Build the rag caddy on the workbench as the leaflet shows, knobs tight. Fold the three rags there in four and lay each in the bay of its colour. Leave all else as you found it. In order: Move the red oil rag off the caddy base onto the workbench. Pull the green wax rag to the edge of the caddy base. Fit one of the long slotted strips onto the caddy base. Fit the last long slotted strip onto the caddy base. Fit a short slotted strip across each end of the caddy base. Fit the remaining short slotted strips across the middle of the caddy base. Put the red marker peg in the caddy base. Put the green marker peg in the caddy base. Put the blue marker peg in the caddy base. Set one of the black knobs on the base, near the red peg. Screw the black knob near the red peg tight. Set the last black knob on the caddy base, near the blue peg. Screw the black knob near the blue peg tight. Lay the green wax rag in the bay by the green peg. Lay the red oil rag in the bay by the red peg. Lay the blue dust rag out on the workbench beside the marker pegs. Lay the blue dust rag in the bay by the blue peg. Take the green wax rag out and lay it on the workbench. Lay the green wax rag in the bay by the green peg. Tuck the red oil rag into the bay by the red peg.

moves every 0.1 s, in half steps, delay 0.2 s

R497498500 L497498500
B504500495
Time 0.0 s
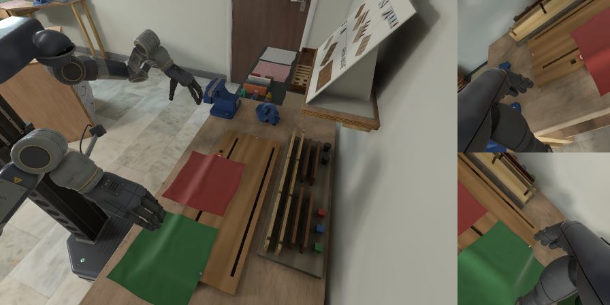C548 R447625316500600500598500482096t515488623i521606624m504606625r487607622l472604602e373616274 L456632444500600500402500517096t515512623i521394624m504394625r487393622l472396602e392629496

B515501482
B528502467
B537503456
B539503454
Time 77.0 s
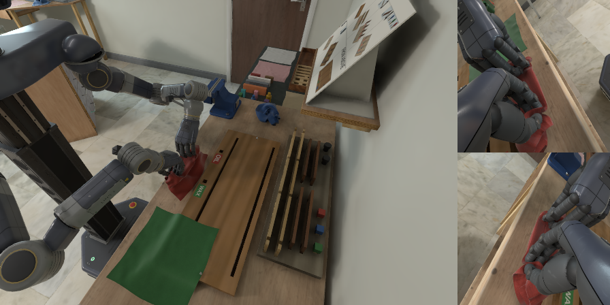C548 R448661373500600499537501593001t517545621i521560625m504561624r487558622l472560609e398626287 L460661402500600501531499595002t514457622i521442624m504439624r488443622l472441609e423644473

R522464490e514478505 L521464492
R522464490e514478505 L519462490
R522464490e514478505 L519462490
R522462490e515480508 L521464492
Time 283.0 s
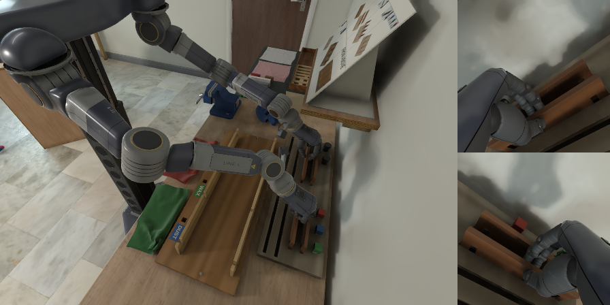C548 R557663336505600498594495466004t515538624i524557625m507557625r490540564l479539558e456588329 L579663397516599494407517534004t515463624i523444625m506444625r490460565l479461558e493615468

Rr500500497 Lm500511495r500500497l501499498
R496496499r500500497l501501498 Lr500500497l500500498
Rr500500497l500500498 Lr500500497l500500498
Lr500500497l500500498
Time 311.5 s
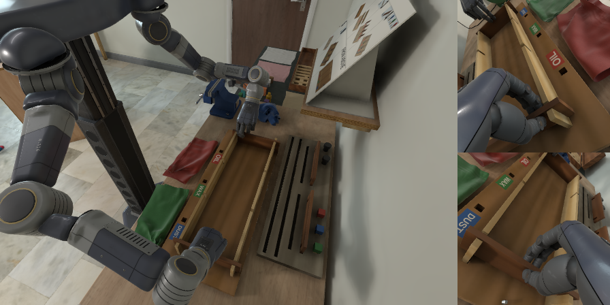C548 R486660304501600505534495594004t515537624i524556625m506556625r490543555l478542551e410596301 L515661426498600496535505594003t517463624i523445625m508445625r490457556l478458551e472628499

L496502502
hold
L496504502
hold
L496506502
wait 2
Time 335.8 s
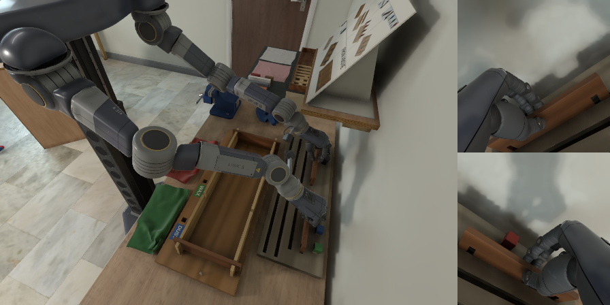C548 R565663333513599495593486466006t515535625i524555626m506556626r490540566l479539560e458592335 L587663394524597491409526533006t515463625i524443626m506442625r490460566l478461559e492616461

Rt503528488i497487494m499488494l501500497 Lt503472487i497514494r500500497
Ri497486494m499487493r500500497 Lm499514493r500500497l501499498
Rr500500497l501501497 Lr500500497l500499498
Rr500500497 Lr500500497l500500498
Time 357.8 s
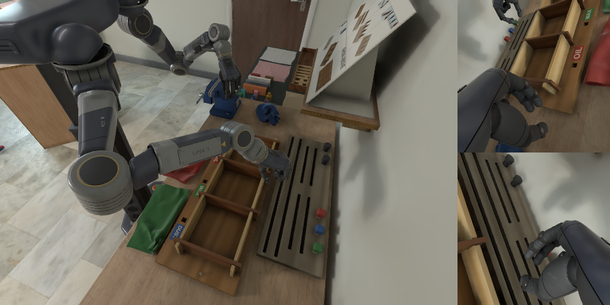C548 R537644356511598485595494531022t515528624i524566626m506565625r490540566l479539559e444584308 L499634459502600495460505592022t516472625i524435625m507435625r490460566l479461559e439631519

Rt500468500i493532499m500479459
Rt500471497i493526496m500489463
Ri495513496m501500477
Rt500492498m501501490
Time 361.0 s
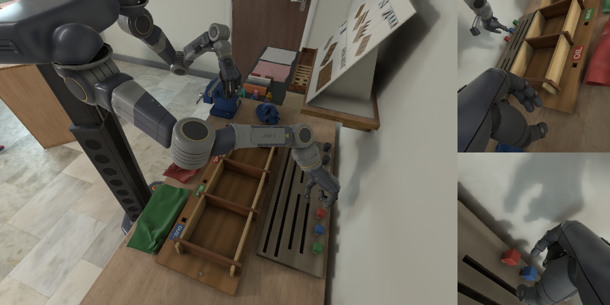C548 R575657340492594466594496466028t515516624i515574625m506544574r490540566l479539560e481590342 L499634459502600495460505592022t516472625i524435625m507435625r490460566l479461559e439631519

R505502497t500506499i500493499m500500499r500500499l500500499
Rt500502500i499500500m499500500r500500499
Rt500506499i500494499m500500499
Rt500499500i500502500m500500501r500500501l501500500
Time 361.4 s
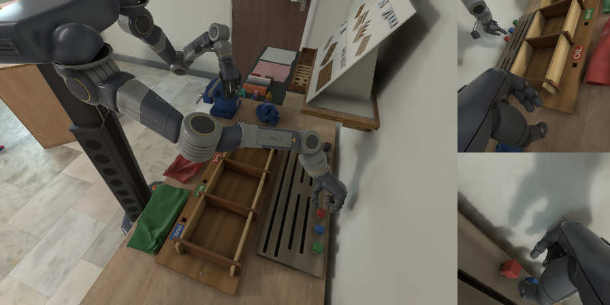C548 R578659339493594466594495466021t515521624i515570625m506544574r490540566l478539559e482591346 L499634459502600495460505592022t516472625i524435625m507435625r490460566l479461559e439631519

R497506500
R499516501t500498501
R497522503
R497524503i500501500
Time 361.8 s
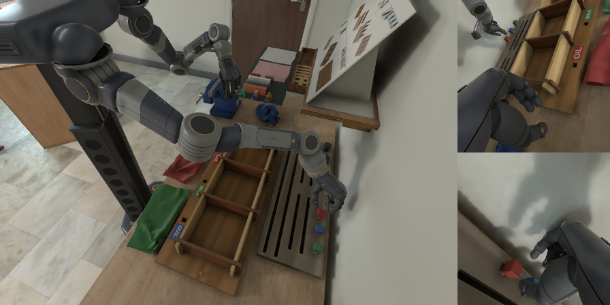C548 R578660339493594466594495466022t515521624i515572625m506543575r490540566l479539559e483592347 L499634459502600495460505592022t516472625i524435625m507435625r490460566l479461559e439631519

R497524500t500504499i500499500m500500499r500500499
R497524500t500501500i500499501
R496516502
R496506502
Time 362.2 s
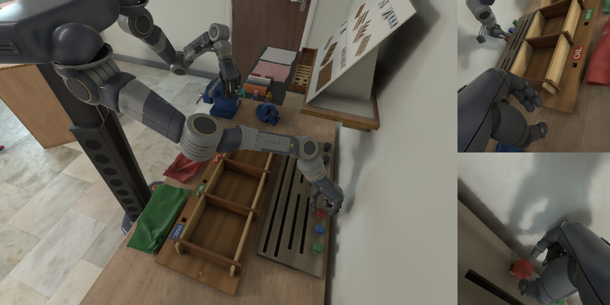C548 R578665339493594466594495466020t515523624i515572625m506544574r490540566l479539559e483594349 L499634459502600495460505592022t516472625i524435625m507435625r490460566l479461559e439631519

Rt500499500m500500501
hold
Rt500501500i500497500
Rt500510500i500493500
Rt500511500
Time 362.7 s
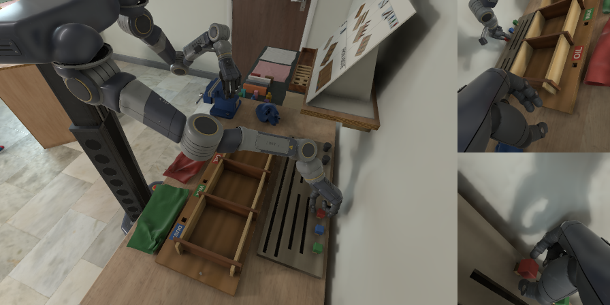C548 R578667340493594466594495466021t515522624i515572626m506543574r490540566l479539559e483595351 L499634459502600495460505592022t516472625i524435625m507435625r490460566l479461559e439631519

Rt500505500i500493500
Rt500504500i500494500
Rt501506498i501491497m500500499
Rt501515495i502486495m500500497r500500497l500500498
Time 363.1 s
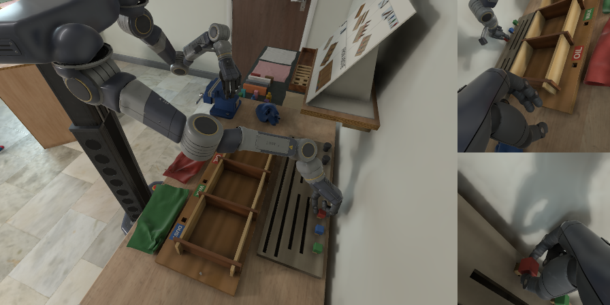C548 R578667340493594466594495466009t515530625i515565626m506543574r490540566l479539559e483595351 L499634459502600495460505592022t516472625i524435625m507435625r490460566l479461559e439631519

Rt501516494i502485494
Rt501518494i502484495m500500497r500500497l501500497
Rt502519494i503483494m500500497r500500497
Ri503482494m500500497r500500497l501501498
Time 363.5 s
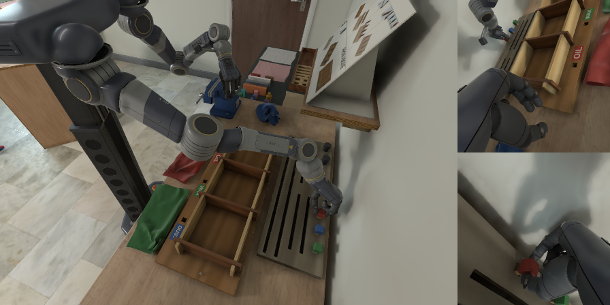C548 R578667340493594466594495466007t515531624i515562625m506544572r490540563l479539557e483595351 L499634459502600495460505592022t516472625i524435625m507435625r490460566l479461559e439631519

Ri503482493m500500497r500500497l500500498
Rm500500497r500500497l500500498
hold
R497494500m500500497r500501498l500501498
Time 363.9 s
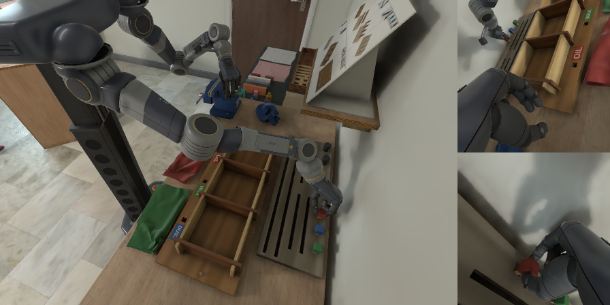C548 R578667340493594466594495466007t515531624i515562625m506544568r490540560l479539554e483595351 L499634459502600495460505592022t516472625i524435625m507435625r490460566l479461559e439631519

R497486500
R496480502t502519493m500500497
R494480500m500501498r499501499l500501499
R496486499
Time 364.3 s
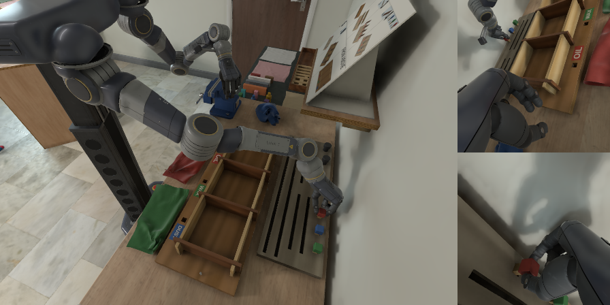C548 R579666340493594466594495466007t515531624i515562625m507544565r491541557l479540552e483594349 L499634459502600495460505592022t516472625i524435625m507435625r490460566l479461559e439631519

R497492500
Rr500501499l500501499
hold
hold
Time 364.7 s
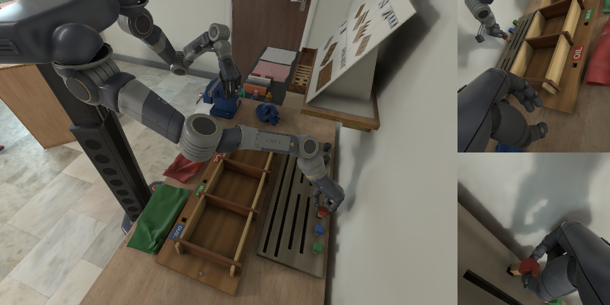C548 R578663340493594466594495466007t515531624i515563625m507545563r490542556l478541551e483594348 L499634459502600495460505592022t516472625i524435625m507435625r490460566l479461559e439631519

R493488502
R486472504
R475464513500496500500
R460462526500490500500e479478449
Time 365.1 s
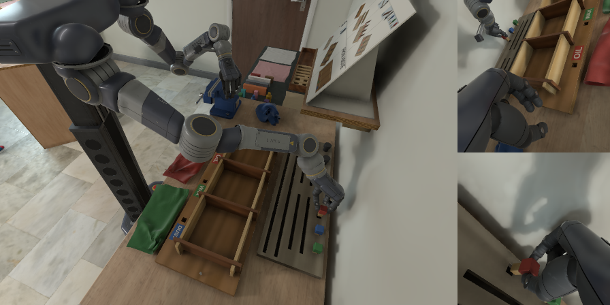C548 R577661340493594466594495466007t515531624i515563625m507545563r490542556l478542551e482593346 L499634459502600495460505592022t516472625i524435625m507435625r490460566l479461559e439631519

R447464536500486500500
R443468540501486501500
R443474543501484501500
R446474543500484500500
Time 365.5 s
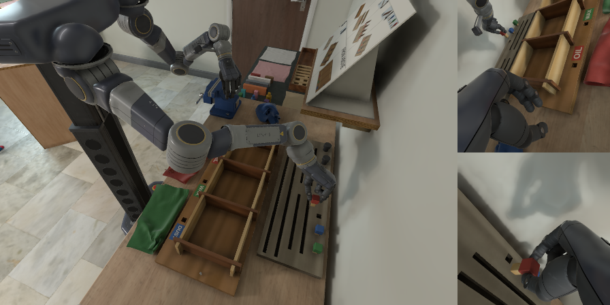C548 R568653347497594466597494475007t515532624i515563625m507545563r490542556l478542551e476589334 L499634459502600495460505592022t516472625i524435625m507435625r490460566l479461559e439631519

R446472543499484501500e478486470
R446472543500482503500e483482474
R445474544501482501500e482484476
R443474543501482501500
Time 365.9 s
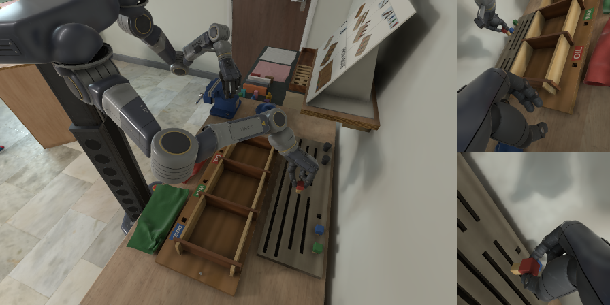C548 R556648356501594465599494488007t515532624i515563625m507545563r490542556l478542551e470586326 L499634459502600495460505592022t516472625i524435625m507435625r490460566l479461559e439631519

R445480544500478500500
R449490545499472501500
R452496545500470503500
R453498544501470501500e484496485
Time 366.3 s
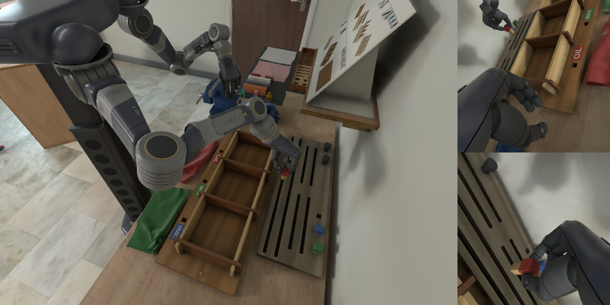C548 R545644366507594466600494505007t515532624i515563625m507545563r490542556l478542551e466585321 L499634459502600495460505592022t516472625i524435625m507435625r490460566l479461559e439631519

R453498544500468500500e485494487
R454498542500468500500e485494487
R454498542501468501500e485492487
R454498542501468501500
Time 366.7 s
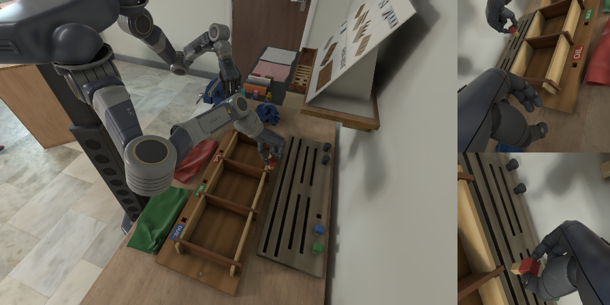C548 R535643376515594468596495529007t515532624i515563625m507545563r490542556l478542551e462584317 L499634459502600495460505592022t516472625i524435625m507435625r490460566l479461559e439631519

R453498544500468500500
R453500544500470500500
R454500542500470500500
R454498542500468500500
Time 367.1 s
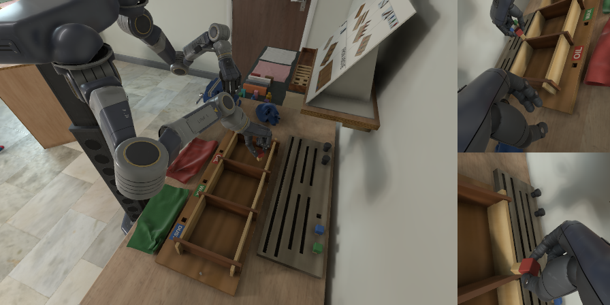C548 R526643385522594473586495551007t515532624i515563625m507545563r490542556l478542551e459583315 L499634459502600495460505592022t516472625i524435625m507435625r490460566l479461559e439631519

R454498542501468501500e497484495
R454498542501468501500e501480499
R454500542500468500500
R453500544500468500500
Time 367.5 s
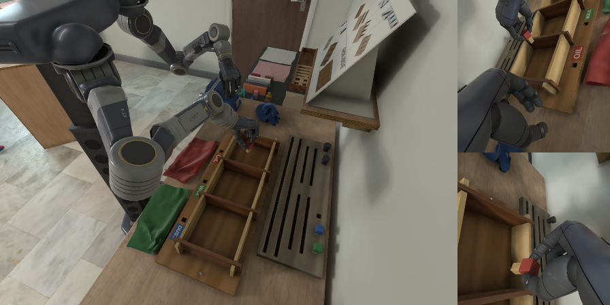C548 R518643394527594478573495568007t515532624i515563625m507545563r490542556l478542551e458581314 L499634459502600495460505592022t516472625i524435625m507435625r490460566l479461559e439631519

R449502543500470500500
R444506539500472500500
R440510538501472501500
R438514536501472501500
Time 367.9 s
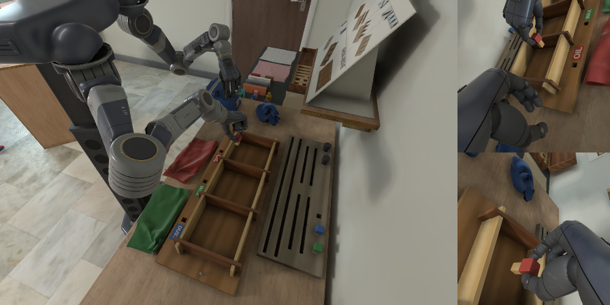C548 R507644403532594485555495583007t515532624i515563625m507545563r490542556l478542551e459579315 L499634459502600495460505592022t516472625i524435625m507435625r490460566l479461559e439630519

R442522532500476500500
R452534527500480500500
R470550519500486500500e502534507
R489564506
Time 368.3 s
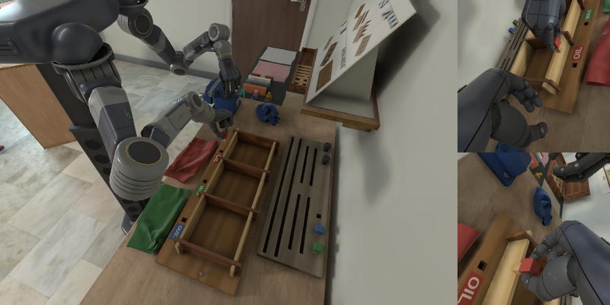C548 R494649412534594492537495593007t515532624i515563625m507545563r490542556l478542551e459584315 L499634459502600495460505592022t516472625i524435625m507435625r490460566l479461559e439630519

R497560500
R499544499
R497524500
R497508500
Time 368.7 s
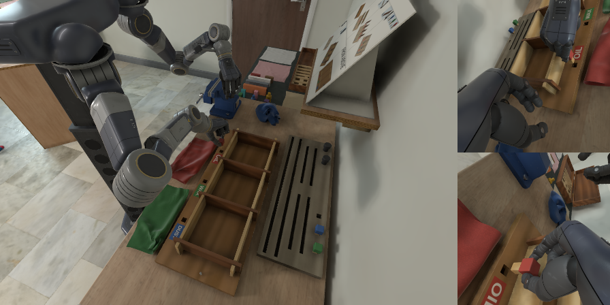C548 R493660413534594493534495594007t515532624i515563625m507545563r490542556l478542551e457592316 L499634459502600495460505592022t516472625i524435625m507435625r490460566l479461559e439630519

hold
hold
R499500501499500499500
R499502501496500499500
R497504500496502499500
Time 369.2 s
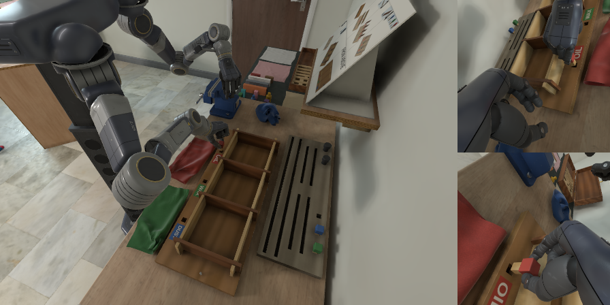C548 R493663412534594493534495594007t515532624i515563625m507545563r490542556l478542551e456595317 L499634459502600495460505592022t516472625i524435625m507435625r490460566l479461559e439630519

R497504500496502499500
R497502500496502499500
R497502500497502497500
hold
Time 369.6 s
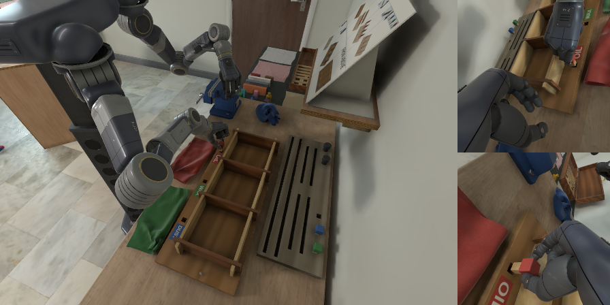C548 R493664412535593489535498594007t515532624i515563625m507545563r490542556l478542551e457596318 L499634459502600495460505592022t516472625i524435625m507435625r490460566l479461559e439630519

R497500500499500499500
hold
hold
hold
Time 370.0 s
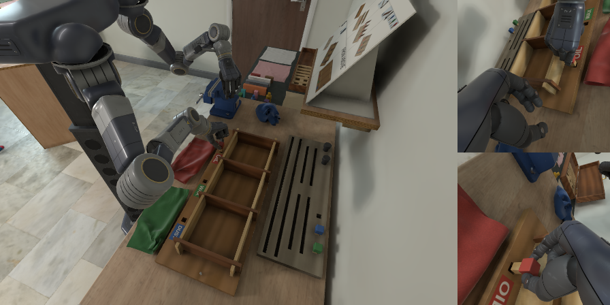C548 R493664412536593488536499593007t515532624i515563625m507545563r490542556l478542551e457597319 L499634459502600495460505592022t516472625i524435625m507435625r490460566l479461559e439630519

R497500500
R497502500
R497504500
R499506501
R500506500
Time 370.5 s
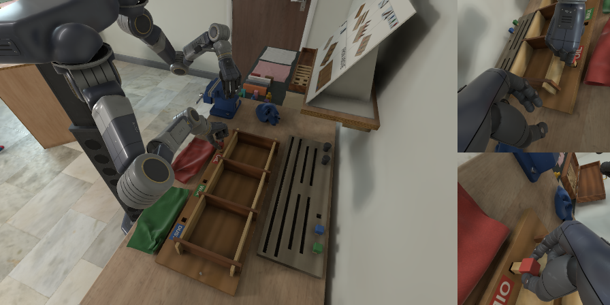C548 R492664413536593488536499593007t515532624i515563625m507545563r490542556l478542551e457598319 L499634459502600495460505592022t516472625i524435625m507435625r490460566l479461559e439630519

R499504499
R497504500
R497506500
R497506500
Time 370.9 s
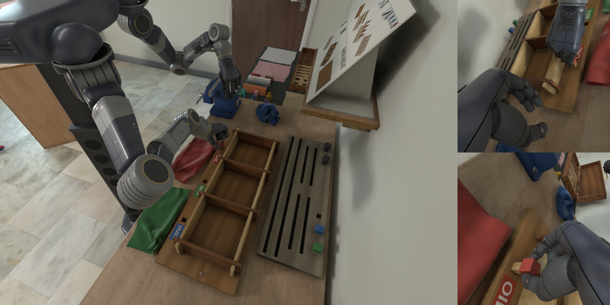C548 R493666412536593488536499593007t514532624i515563625m507545563r490542556l478542551e457598319 L499634459502600495460505592022t516472625i524435625m507435625r490460566l479461559e439630519

R497504500
R499504501
R500506500
R499506499
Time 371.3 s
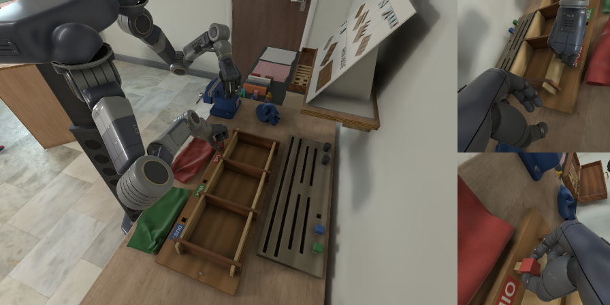C548 R493667413536593488536499593007t514532624i515563625m507545563r490542556l478542551e456600319 L499634459502600495460505592022t516472625i524435625m507435625r490460566l479461559e439630519

R497504500
R497504500
hold
hold
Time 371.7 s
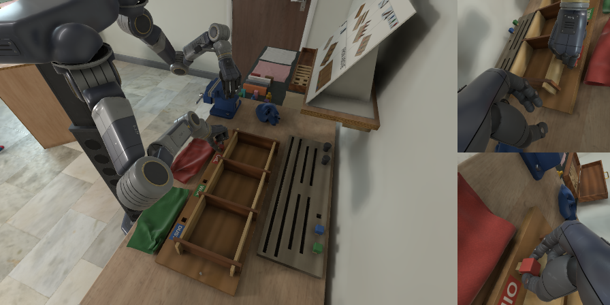C548 R493668413536592488536498593007t514532623i515563625m507545563r490542556l478542551e456600319 L499634459502600495460505592022t516472625i524435625m507435625r490460566l479461559e439630519

R499506499t504517494r500501500
R499508499
R497506500
R497502500
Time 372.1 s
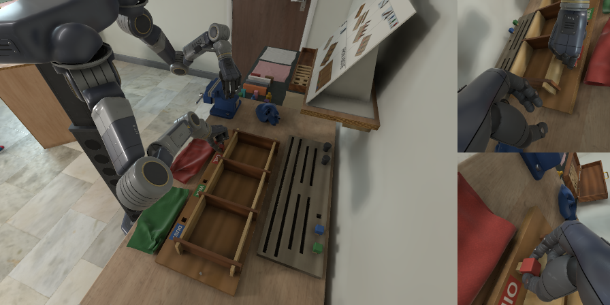C548 R493668413536592488535498593007t514532623i515563625m507545563r490543556l478542551e456600319 L499634459502600495460505592022t516472625i524435625m507435625r490460566l479461559e439630519

R497500500
R497498500
hold
hold
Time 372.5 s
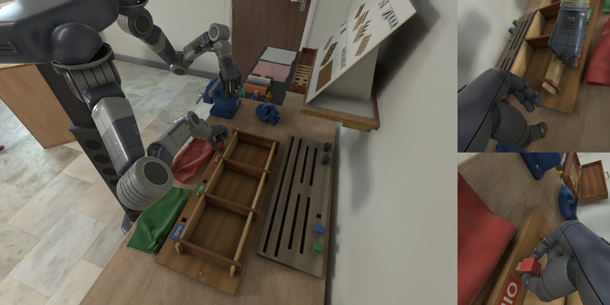C548 R493668413536593488536499593007t515532623i515563625m507545563r490543556l478542551e456600319 L499634459502600495460505592022t516472625i524435625m507435625r490460566l479461559e439630519

hold
hold
Rt501509498i501490498
Rt499500500i500499500
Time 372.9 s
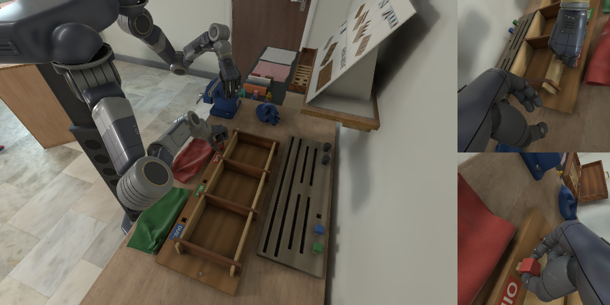C548 R493668413536593488536499593007t515532623i515563625m507545563r490543556l478542551e456600319 L499634459502600495460505592022t516472625i524435625m507435625r490460566l479461559e439630519

Rt500498500i500501500
R499500499t500498500i500502500
Rt501497500i500503500
Rt501493500i500508499m500500502r500499502l500499501
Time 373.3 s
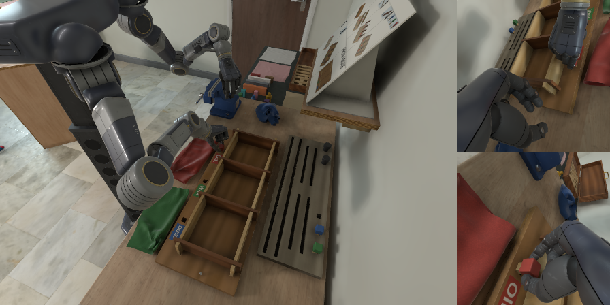C548 R492668413536593488536499593011t514529624i515565626m507545563r490543556l478542551e456600319 L499634459502600495460505592022t516472625i524435625m507435625r490460566l479461559e439630519

Rt501493501i500507500m500500504r500497503l501497503
Rt500494500m500500506r500498506l500499504
Rt500497500m500500506r500499504l500499503
Rm500500505l501499505
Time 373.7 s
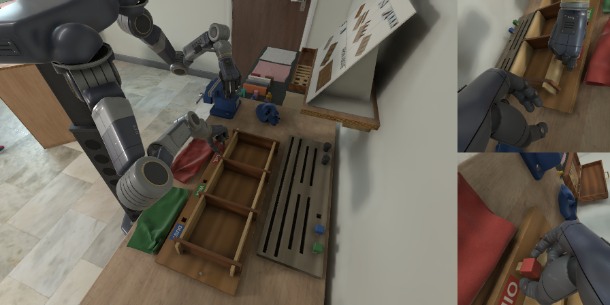C548 R493668412536593488536499593022t515522624i515573625m507545567r490540560l478540553e456600319 L499634459502600495460505592022t516472625i524435625m507435625r490460566l479461559e439630519

Rm500499505r500500502l501499504
Rm500500502l500500504
Rm500500502r500500502l500500502
Rm500500501r500500502
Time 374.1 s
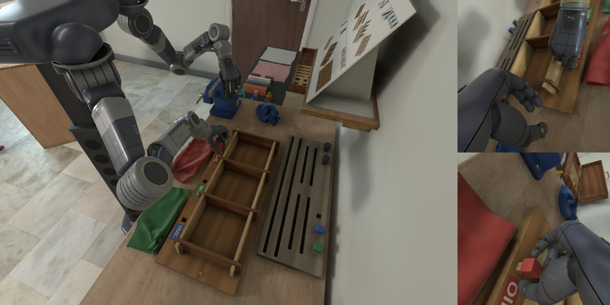C548 R493668412536593488536499593023t515521624i515573626m507544573r490540563l478539559e456600319 L499634459502600495460505592022t516472625i524435625m507435625r490460566l479461559e439630519

Rr500500502
R497490500r500500502
R496472502503498503500
R497452500506500502500
R503436497507504504500
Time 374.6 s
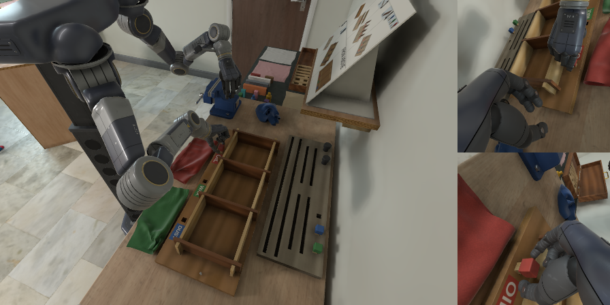C548 R492665413535593489535498594023t515521624i515573626m507544574r490540566l479539560e457598318 L499634459502600495460505592022t516472625i524435625m507435625r490460566l479461559e439630519

R511432491506510502500
R522438482503518500500e508454491
R529454467500524500500e497468489
R533476451500528500500e478486483
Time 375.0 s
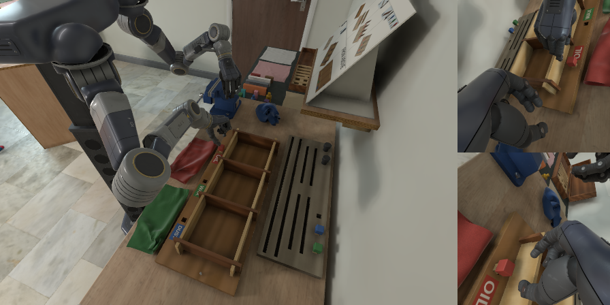C548 R495652410533594490542495590023t515521624i515573626m507544574r490540566l479539560e457588316 L499634459502600495460505592022t516472625i524435625m507435625r490460566l479461559e439631519

R533490441500530500500
R533494439499530499500
R533496439499530499500
R535496440500530500500
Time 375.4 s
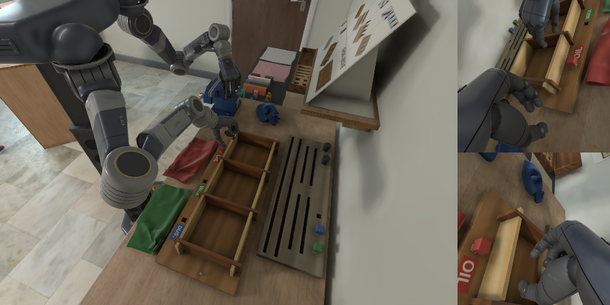C548 R503648398530594483561495579023t515521624i515573626m507544574r490540566l479539560e451586311 L499634459502600495460505592022t516472625i524435625m507435625r490460566l479461559e439631519

R535496440500530500500
R533496439500530500500
R533496439500530500500e487494494
R533494439499530499500
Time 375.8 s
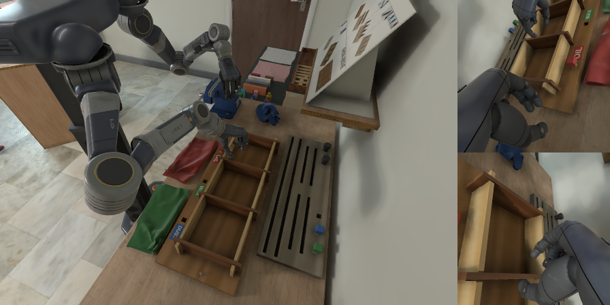C548 R510648384525594477577495563023t515521624i515573626m507544574r490540566l479539560e445587309 L499634459502600495460505592022t516472625i524435625m507435625r490460566l479461559e439631519

R535496440499530499500
R536498438500530500500
R536500438500528500500
R537502437499526499500
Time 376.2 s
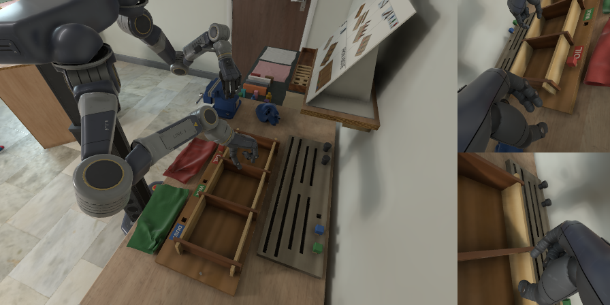C548 R518647370519594472590495544023t515521624i515573626m507544574r490540566l479539560e443586308 L499634459502600495460505592022t516472625i524435625m507435625r490460566l479461559e439631519

R537504437499526499500e504498501
R537504437500524500500
R539502438500524500500
R538504440499524499500
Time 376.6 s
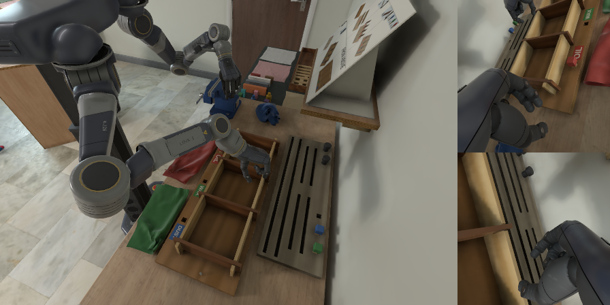C548 R527648356513594468597495525023t515521624i515573626m507544574r490540566l479539560e443586308 L499634459502600495460505592022t516472625i524435625m507435625r490460566l479461559e439631519

R538506440499524499500
R539504438499526499500e517500507
R537504437500526500500e522496509
R537504437500524500500
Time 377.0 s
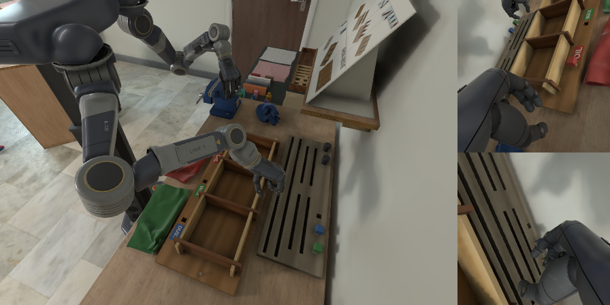C548 R536649342507594466600495506023t515521624i515573626m507544574r490540566l479539560e445587309 L499634459502600495460505592022t516472625i524435625m507435625r490460566l479461559e439630519

R538504440499524499500
R538504440499524499500
R539504438499524499500e529500515
R540504440499524499500e532498518
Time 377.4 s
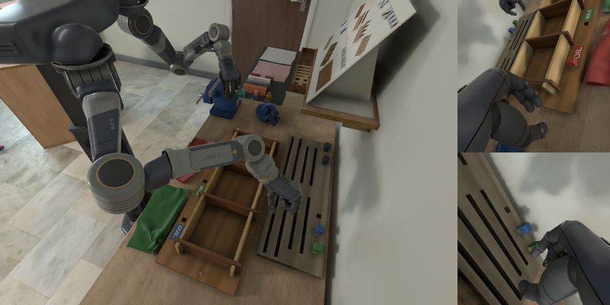C548 R543651330501594465599496490023t515521624i515573626m507544574r490540566l479539560e449588310 L499634459502600495460505592022t516472625i524435625m507435625r490460566l479461559e439631519

R547510448499520499500e541504526
R554518460500516500500e549510535
R559524470500512500500e556512545
R562526478499510499500e561514555
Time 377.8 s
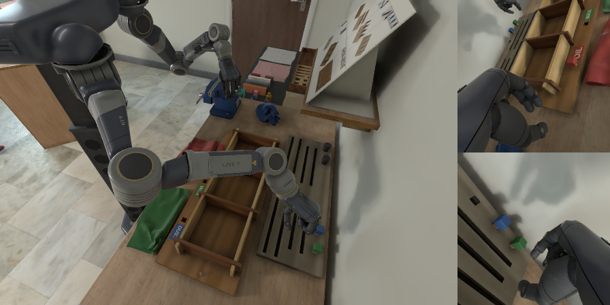C548 R555654316494594466596496472023t515521624i515573626m507544574r490540566l479539560e459589317 L499634459502600495460505592022t516472625i524435625m507435625r490460566l479461559e439631519

R556524483500508497500e554512554
R539516486500506497500
R521508492
R507502498
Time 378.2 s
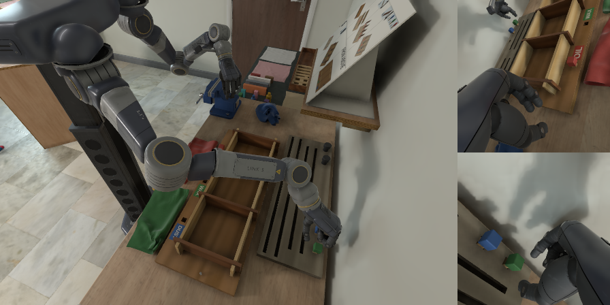C548 R566659312492594467594496466023t515521624i515573626m507544574r490540566l479539560e468591325 L499634459502600495460505592022t516472625i524435625m507435625r490460566l479461559e439631519

hold
hold
hold
R497512503
R497528503i500499500
